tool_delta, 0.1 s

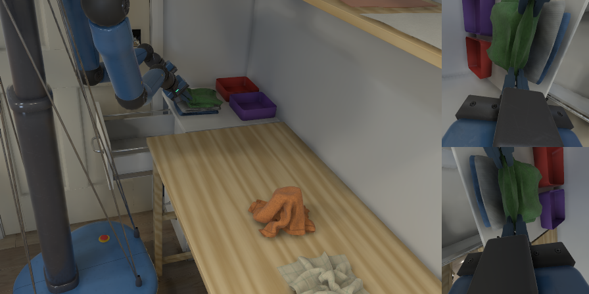R -84 800 1689, 51 68 53, 68 -69 24, 8. L -124 800 1801, 70 71 9, -68 70 -24, 7. Base. Camera 1665, 4 52 85, 100 -7 0

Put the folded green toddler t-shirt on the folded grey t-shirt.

R498492503498501500497 L499507505501500500499
